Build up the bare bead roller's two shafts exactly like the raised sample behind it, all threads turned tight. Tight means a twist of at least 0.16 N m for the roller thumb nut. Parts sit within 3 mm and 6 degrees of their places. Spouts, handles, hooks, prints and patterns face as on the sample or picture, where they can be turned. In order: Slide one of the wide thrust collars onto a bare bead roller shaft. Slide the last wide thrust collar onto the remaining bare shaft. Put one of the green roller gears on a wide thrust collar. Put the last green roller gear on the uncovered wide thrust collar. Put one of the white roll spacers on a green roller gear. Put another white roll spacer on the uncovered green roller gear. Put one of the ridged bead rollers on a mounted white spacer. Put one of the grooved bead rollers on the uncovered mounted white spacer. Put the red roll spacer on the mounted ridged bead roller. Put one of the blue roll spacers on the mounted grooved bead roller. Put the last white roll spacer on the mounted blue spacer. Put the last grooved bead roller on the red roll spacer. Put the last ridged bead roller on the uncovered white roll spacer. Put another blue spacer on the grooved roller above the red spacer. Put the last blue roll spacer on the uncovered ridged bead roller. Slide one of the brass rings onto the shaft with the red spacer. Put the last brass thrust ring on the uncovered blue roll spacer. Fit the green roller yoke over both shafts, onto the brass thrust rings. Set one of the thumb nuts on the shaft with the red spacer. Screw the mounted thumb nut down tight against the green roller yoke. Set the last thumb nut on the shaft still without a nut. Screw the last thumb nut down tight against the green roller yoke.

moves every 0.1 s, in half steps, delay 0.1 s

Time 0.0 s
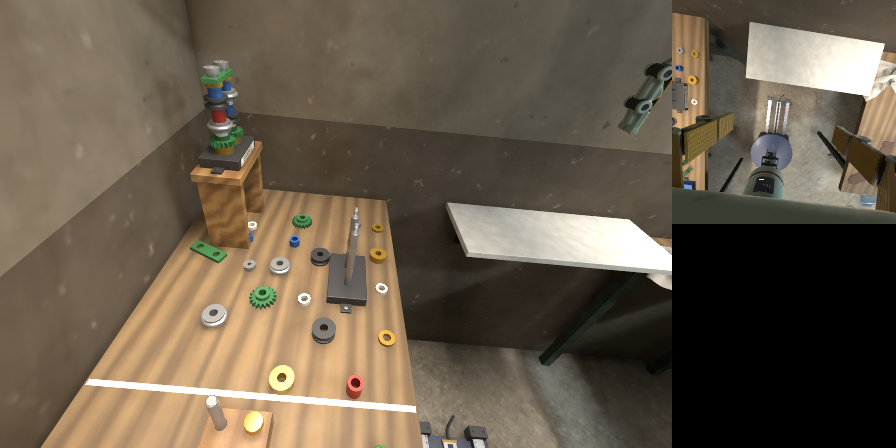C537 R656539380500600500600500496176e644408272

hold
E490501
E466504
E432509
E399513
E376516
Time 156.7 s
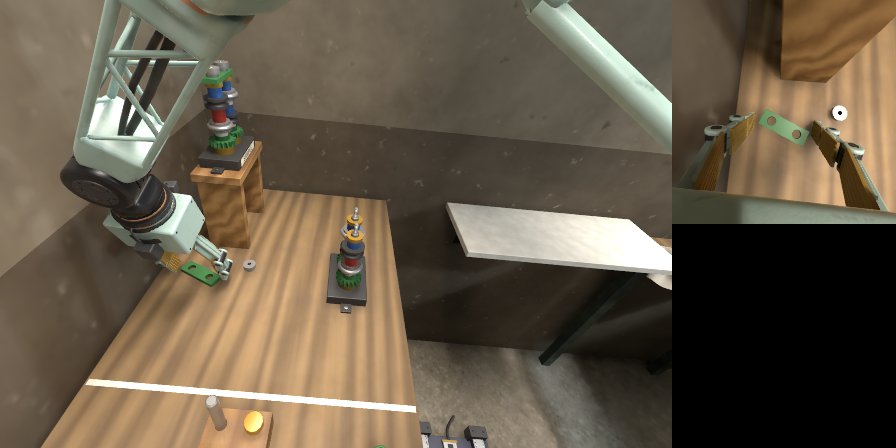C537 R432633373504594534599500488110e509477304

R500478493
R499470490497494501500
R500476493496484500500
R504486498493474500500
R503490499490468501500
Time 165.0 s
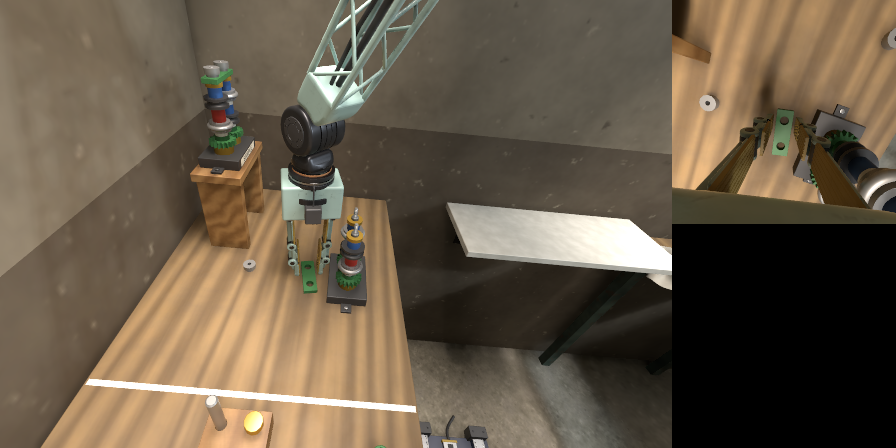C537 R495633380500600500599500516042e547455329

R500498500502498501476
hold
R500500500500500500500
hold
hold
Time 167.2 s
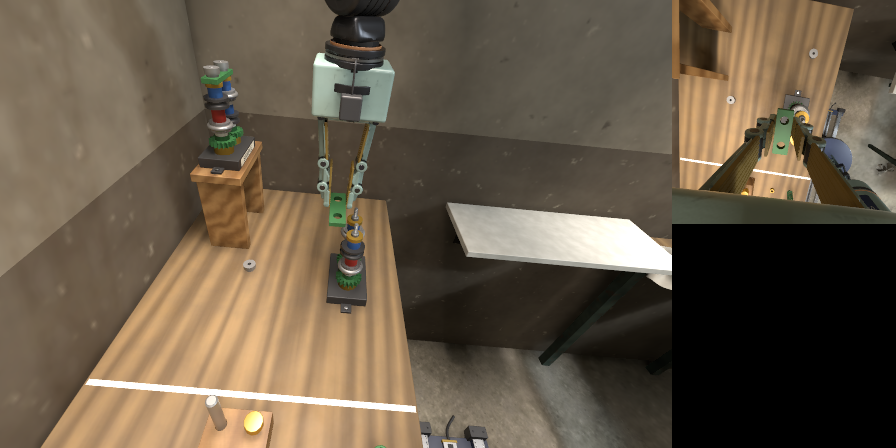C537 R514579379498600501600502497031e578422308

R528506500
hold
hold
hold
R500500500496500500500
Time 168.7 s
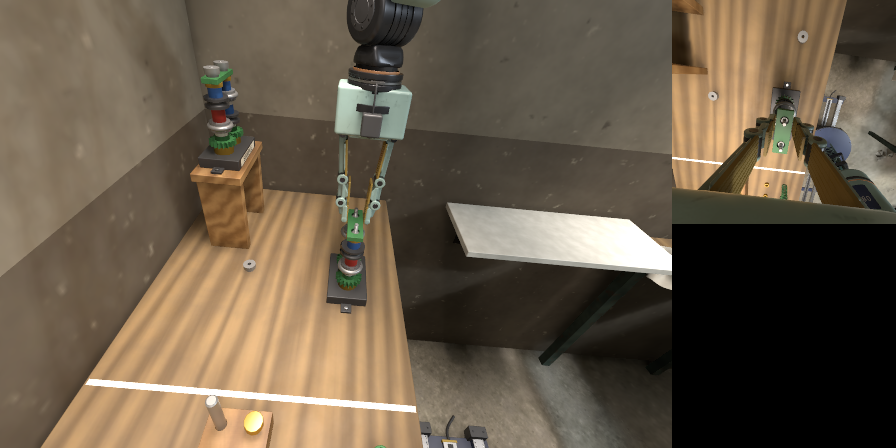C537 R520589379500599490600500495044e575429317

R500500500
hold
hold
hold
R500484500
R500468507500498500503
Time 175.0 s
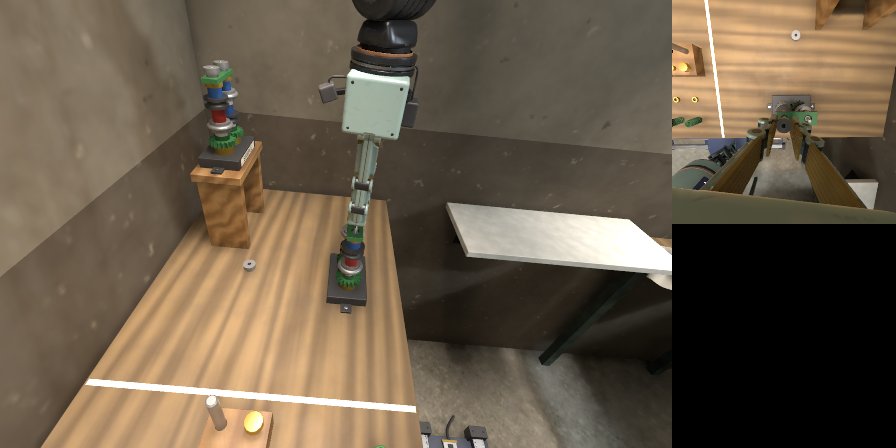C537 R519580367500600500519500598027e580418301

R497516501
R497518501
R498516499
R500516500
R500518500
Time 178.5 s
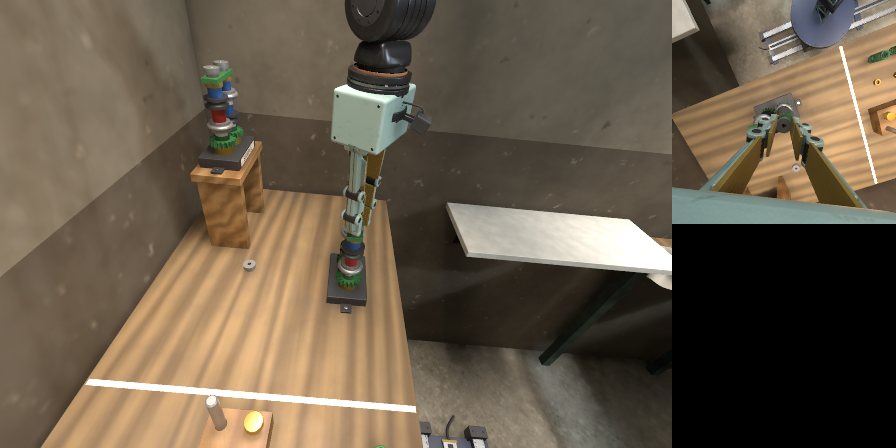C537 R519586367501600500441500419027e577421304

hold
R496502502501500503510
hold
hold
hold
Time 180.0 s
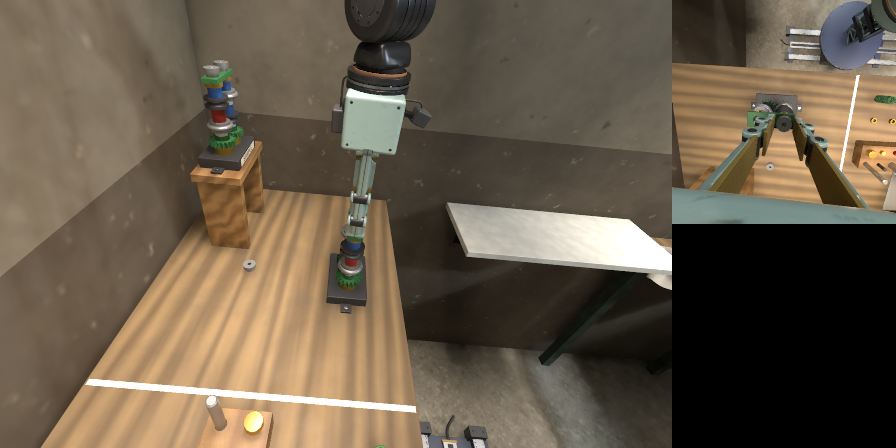C537 R519586367500600500503500400037e577421304

R500500500500418500500
R500500500500418500500
R502500501500418500500
R502498501500416500500
R500500500500416500500
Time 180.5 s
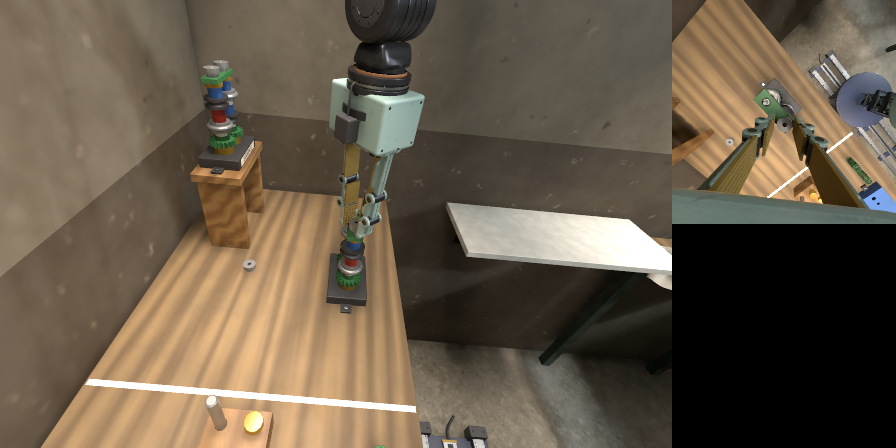C537 R519586367500600500572500431037e577421304

R500500500500418500500
R500500500500418500500
R500500500500418500500
R500500500500416500500
R500500500500416500500
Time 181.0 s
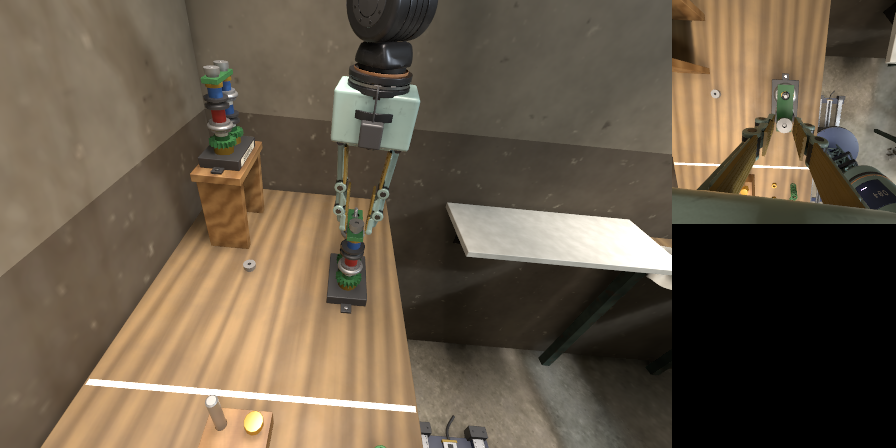C537 R519586367500600500600500501037e578421304

R500500500500418500500
R500500500500418500500
R500500500500418500500
R500500500500416500500
R500498500500416500500
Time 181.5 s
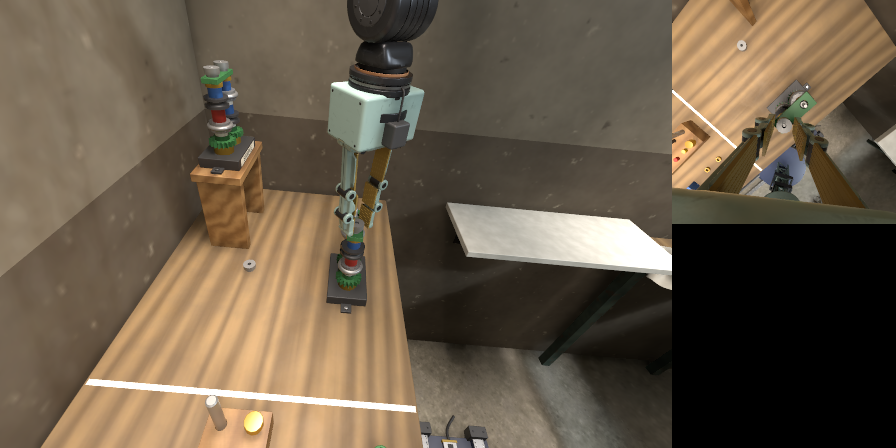C537 R519586367499600500571501571037e578421304

R500500500500418500500
R500500500500418500500
R500500500500416500500
R500500500500416500500
R500500500502418501500
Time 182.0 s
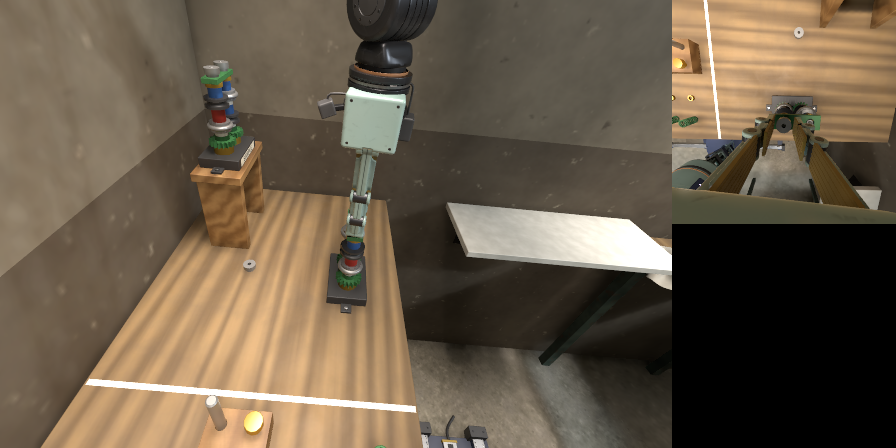C537 R519585367500600499501501600037e578421304

R500500500502418501500
R503498499500418500500
R500500500500418500500
R500500500500418500500
R500500500501416498500
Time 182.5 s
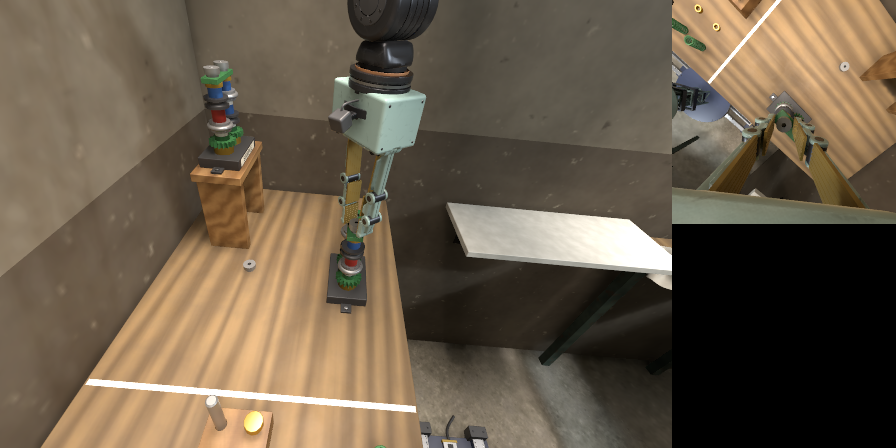C537 R519585367500600500431500572037e578421304

R500500500500416500500
R500500500500418500500
R502500501500418500500
R500500500500418500500
R500500500500418500500
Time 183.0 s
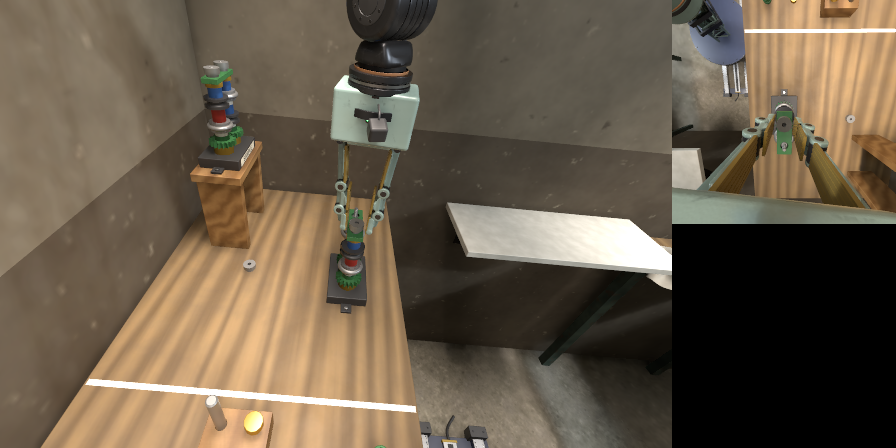C537 R519585367500600500400500503037e578421304

R500500500500422500500
R500500500500432500500
R500500500500452500500
R500500500500476500500
hold
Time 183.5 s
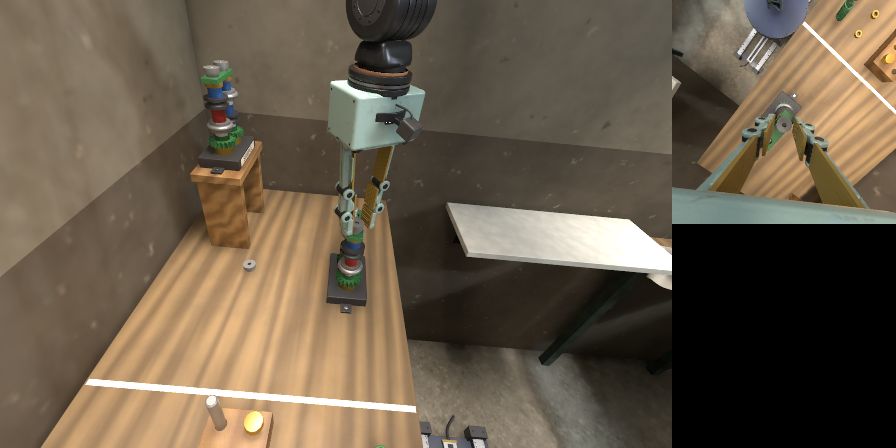C537 R519585367500600500415500447037e577421304

R500500500
R500498500500502500477
hold
R500500500
hold
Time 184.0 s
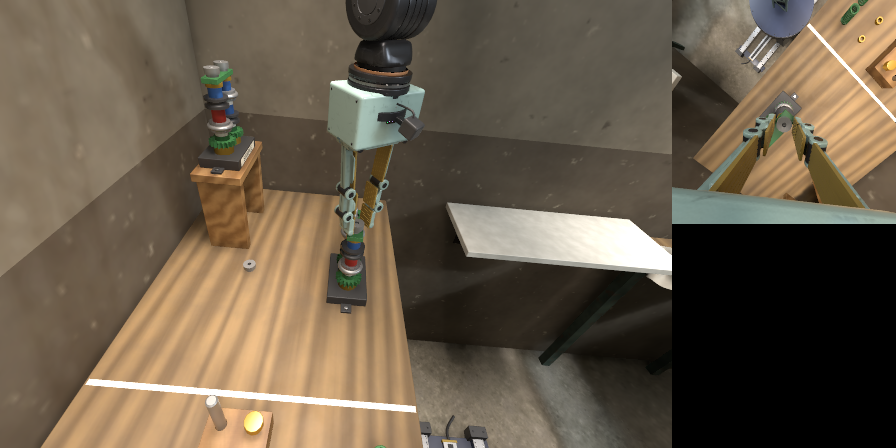C537 R519585367500600500415500447029e578421304

hold
hold
R500502500500508500500
R500502500500528500500
R500502500500550500500
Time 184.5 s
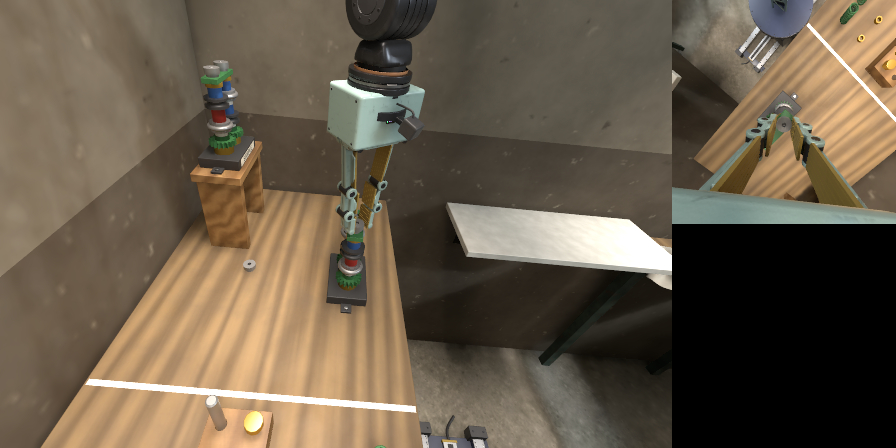C537 R519585367500600500413500451029e578421304

R500502500500568500500
R500502500500578500500
R500502500500582500500
R500502500500584500500
R500502500500584500500
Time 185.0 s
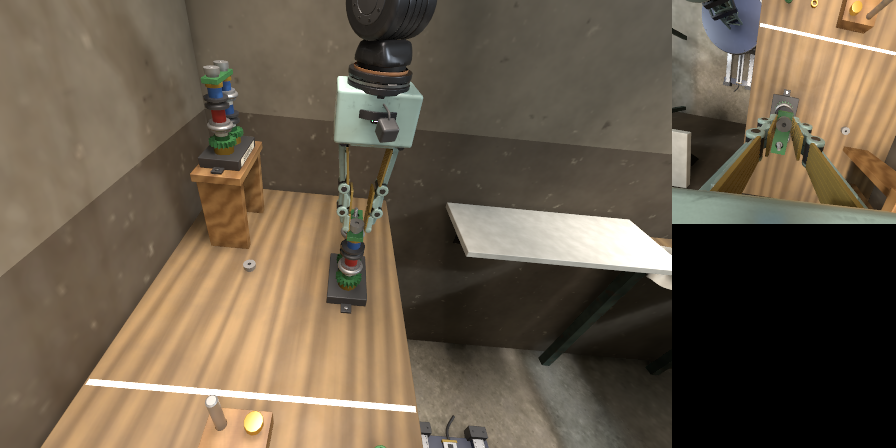C537 R519585367500600500401500515029e578421304

R500502500500584500500
R500502500500584500500
R500502500500582500500
R500502500500582500500
R500502500500584500500
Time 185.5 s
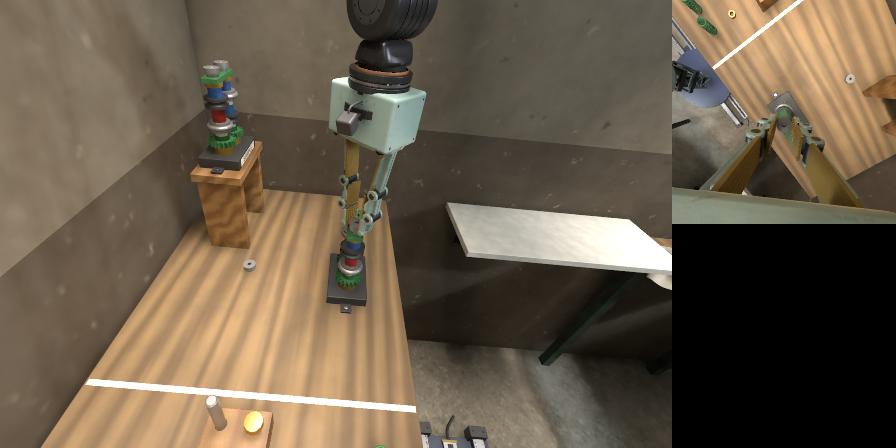C537 R519585367500600500440500580029e578421304

R500502500500584500500
R500502500500584500500
R500502500500582500500
R500502500500582500500
R500502500500584500500
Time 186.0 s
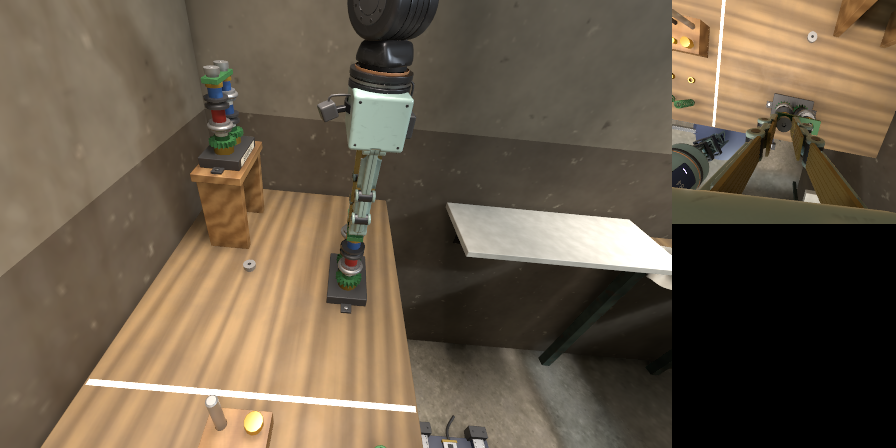C537 R519585367500600500513500599029e578420304

R500502500500584500500
R500502500500582500500
R500502500500582500500
R500502500500584500500
R500502500500584500500
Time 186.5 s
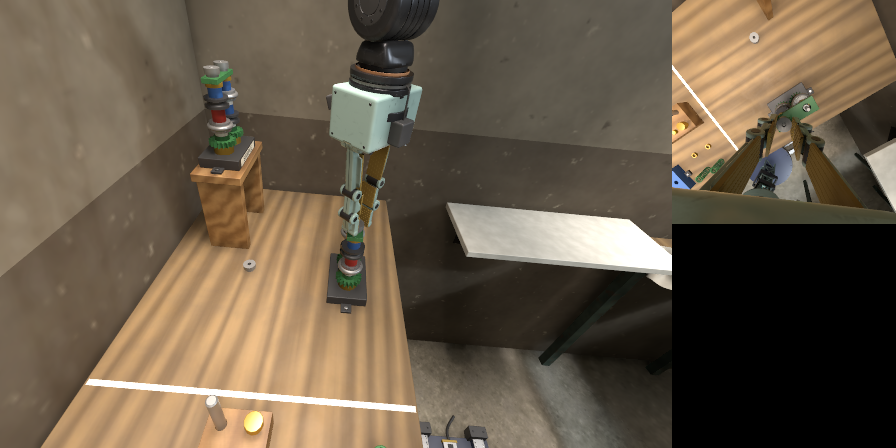C537 R519585367500600500579500562029e578420303

R500502500500582500500
R500502500500582500500
R500502500500584500500
R500502500500584500500
R500502500500582500500
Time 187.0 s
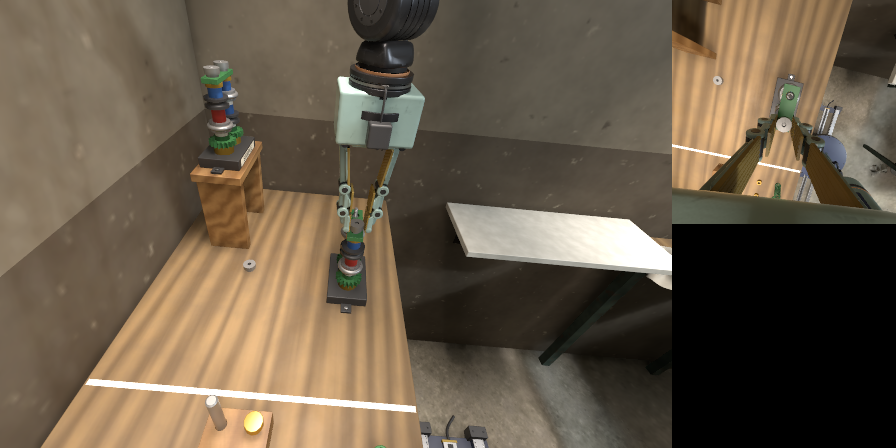C537 R519585367500600500599500489029e578420303

R500502500500582500500
R500502500500584500500
R500502500500584500500
R500502500500584500500
R500502500500582500500
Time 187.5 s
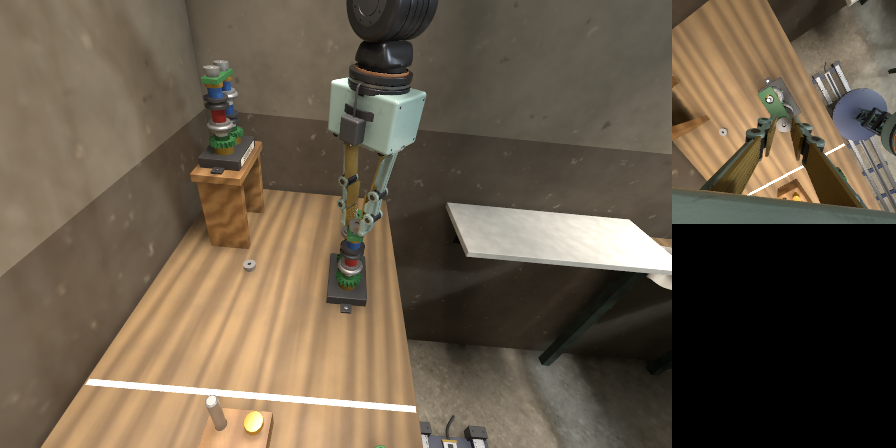C537 R519585367500600501563500422029e578420303

R502502501500582500500
R502502501500584500500
R500502500500584500500
R500502500500582500500
R500502500500582500500
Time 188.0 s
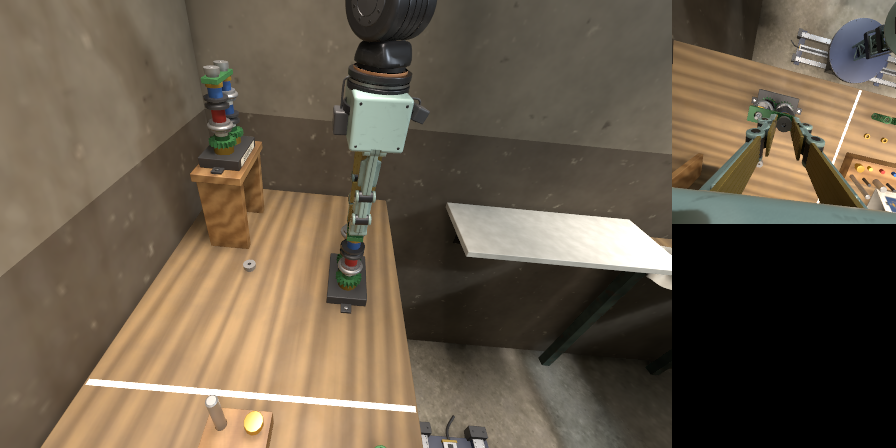C537 R519585367501600500491500400029e577421304

R502502501500576500500
R502502501500562500500
R500502500500540500500
R500502500500518500500
hold
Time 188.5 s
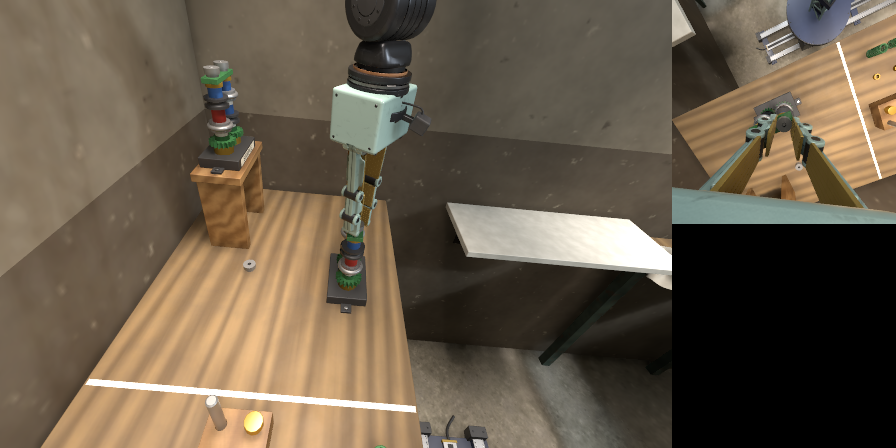C537 R519585367501600500440500420029e577421304

hold
R500502500500498500510
R500502500500498500507
hold
hold
R500500500500494500500
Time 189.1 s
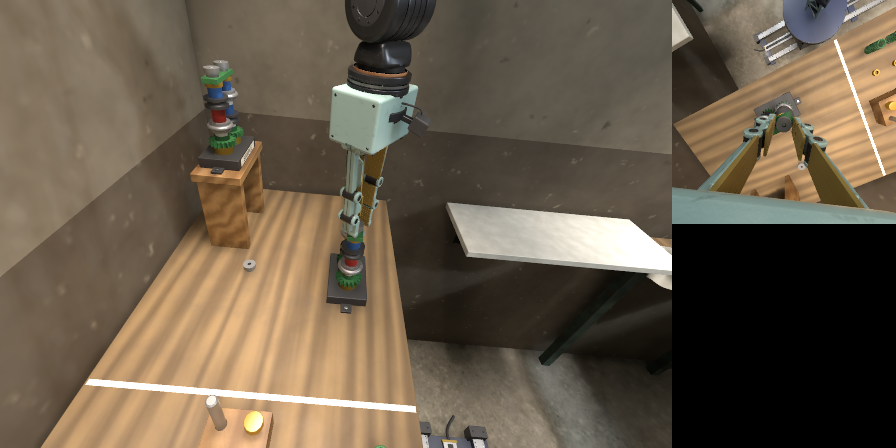C537 R519586367501600500440500420036e577421304

R500500500500476500500
R500500500500456500500
R500500500500436500500
R500500500500422500500
R500500500500416500500
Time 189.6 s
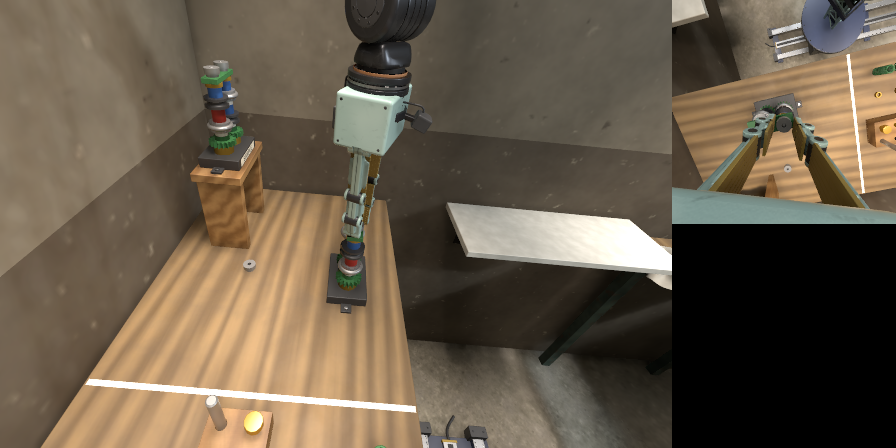C537 R519586367501600500474500404036e577421304

R500500500500416500500
R500500500500418500500
R500500500500418500500
R500500500500416500500
R502500501500416500500
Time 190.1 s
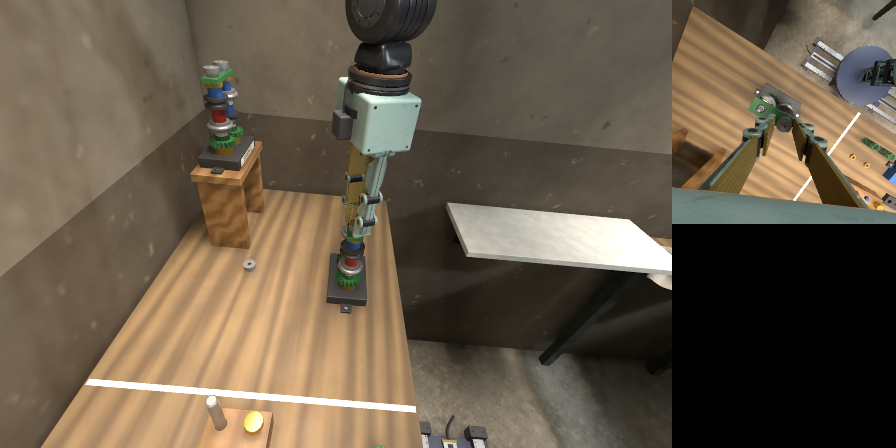C537 R519586367500600501549500413036e577421303

R502500501500418500500
R500500500500418500500
R498500499500418500500
R500500500498418499500
R500500500498416499500
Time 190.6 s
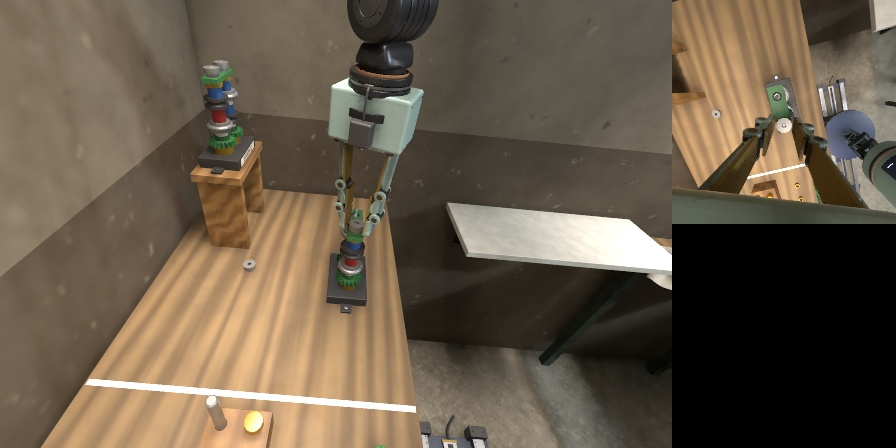C537 R519586367500600501596500472036e578421304

R500500500500416500500
R500500500500418500500
R500500500500418500500
R500500500500418500500
R500500500500416500500
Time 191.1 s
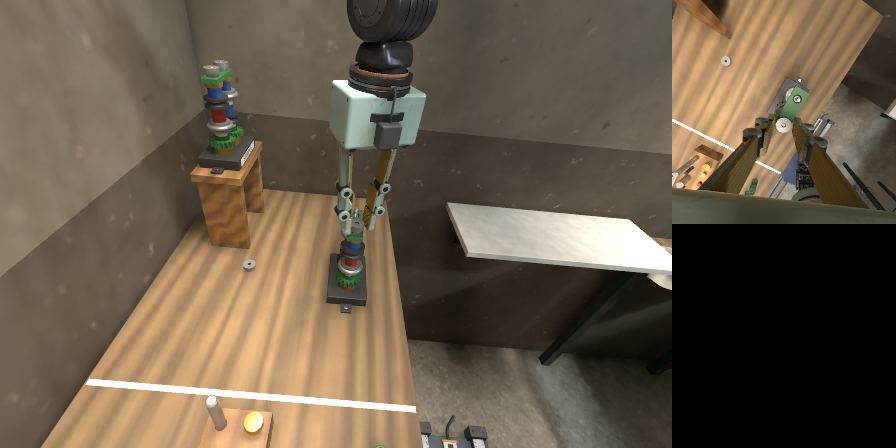C537 R519586367500600500588500547036e578421304

R500500500500416500500
R500500500500418500500
R500500500500418500500
R500500500500418500500
R500500500500416500500
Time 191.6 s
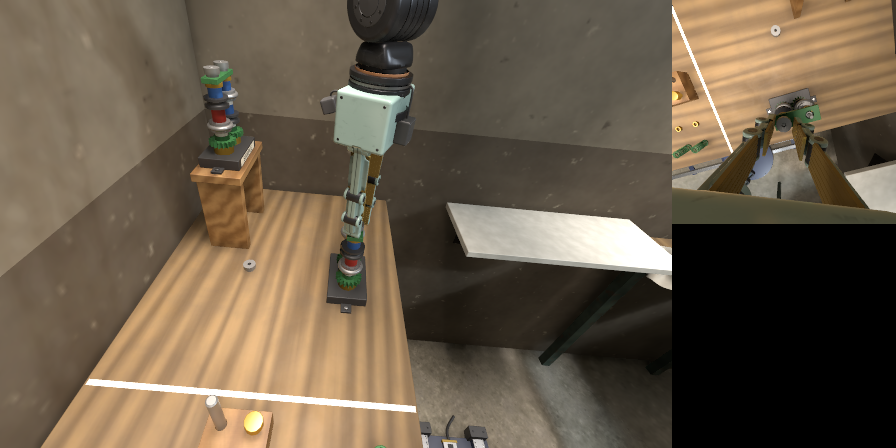C537 R519586367500600500530500595036e578421304

R500500500500416500500
R500500500500418500500
R500500500500418500500
R500500500500418500500
R500500500500418500500
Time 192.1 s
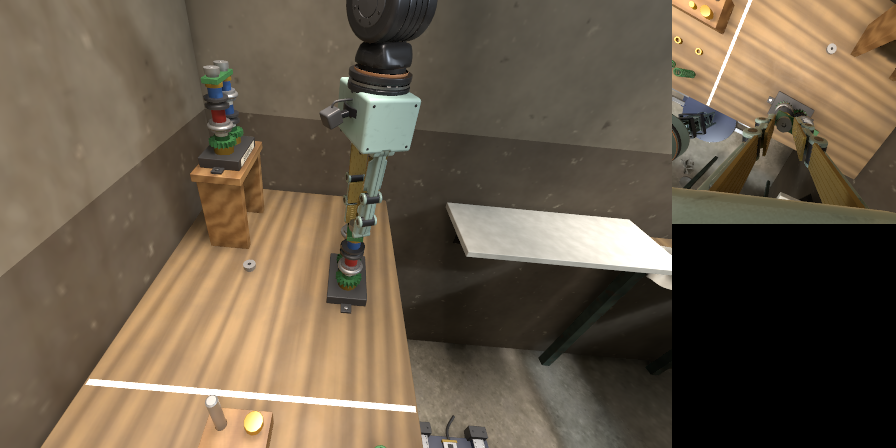C537 R519586367500600500455500589036e578421304

R500500500500418500500
R500500500500416500500
R500500500500416500500
R500500500500418500500
R500500500500418500500
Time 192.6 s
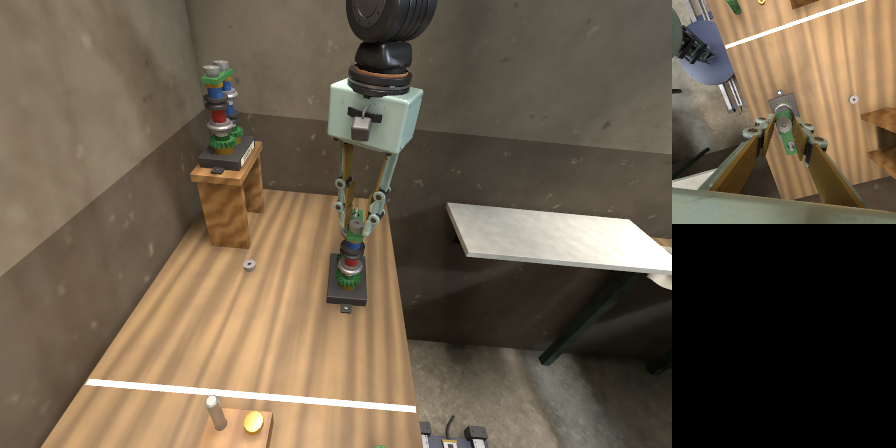C537 R519586367500600500405500532036e577421304

R500500500500416500500
R500500500500416500500
R500500500500424500500
R500500500500436500500
R500500500500454500500
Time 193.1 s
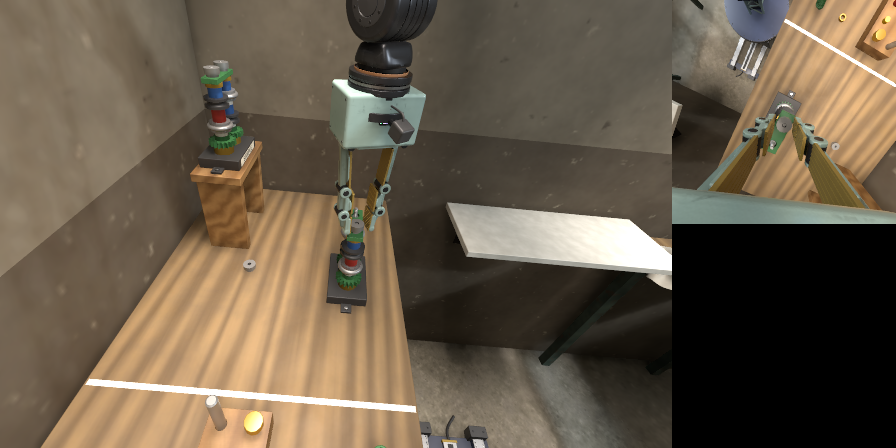C537 R519586367500600500409500460036e577421304

R500500500500478500500
hold
hold
R500498500500502500478
hold
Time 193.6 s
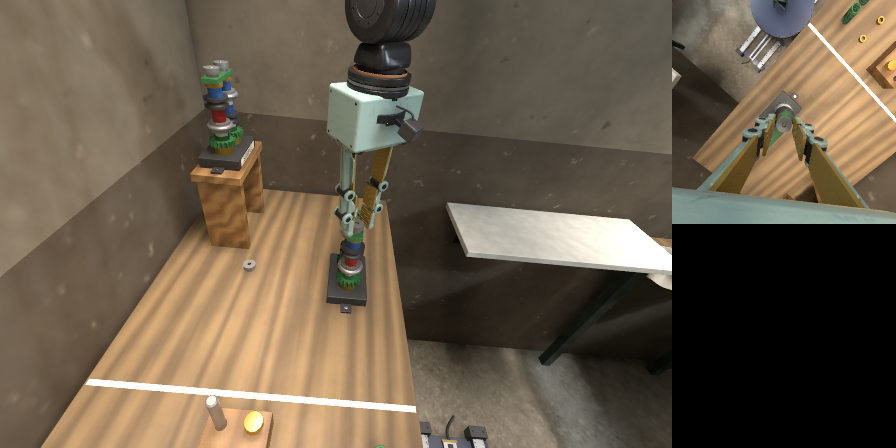C537 R519586367500600500416500446036e577421304

hold
hold
hold
hold
R500500500500510500500
